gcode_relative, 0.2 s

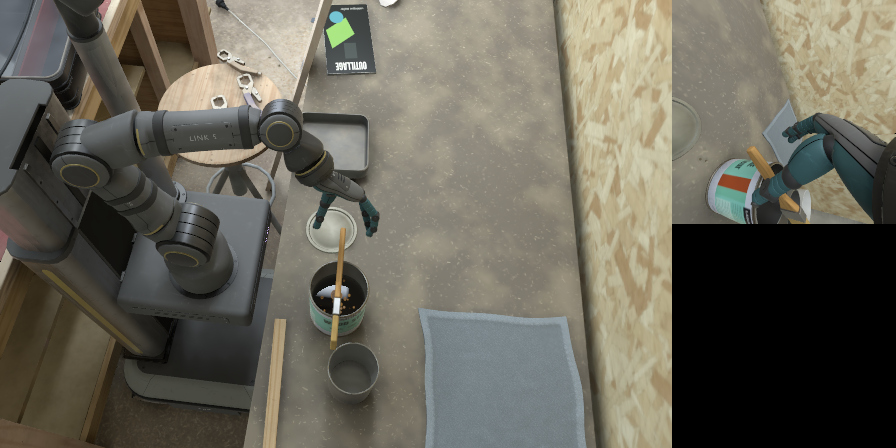R 356 -3 169, 2 -44 -90, 100 3 0, 78, tips 12 -6 105, 17 84 106, 4 84 106. Camera 365 -435 1015, -2 46 -89, 99 11 3

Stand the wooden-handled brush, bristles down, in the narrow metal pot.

G4 P0
